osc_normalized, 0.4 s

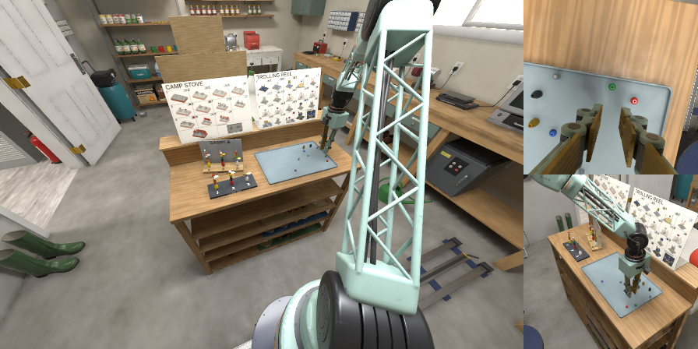R 762 -491 941, -1 2 -100, -100 -2 1, 28. Camera 57 182 1583, 67 -25 -70, -34 -94 0

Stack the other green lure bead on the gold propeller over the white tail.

[0.012, -0.144, -0.227, -0.002, -0.001, -0.017, 0.69]
